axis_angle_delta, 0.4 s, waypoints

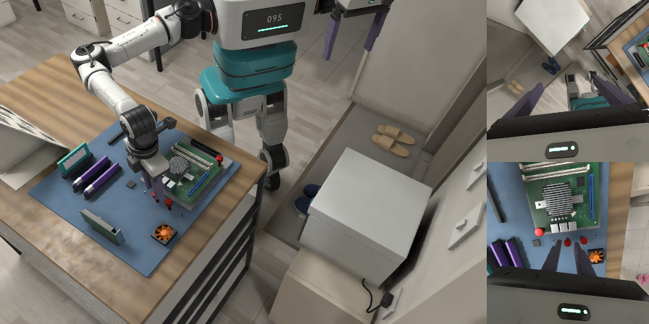R 442 -467 73, 0 0 -100, 94 33 0, 32. L 346 136 327, 0 0 -100, 0 -100 0, 128. Base. Camera 1029 -497 903, -56 28 -78, 38 92 6

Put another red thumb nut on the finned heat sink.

right position: 0.0 0.1 -2.3; rotation: 0.24 -0.05 -0.97 0.1
base: 0.0 0.0 0.0
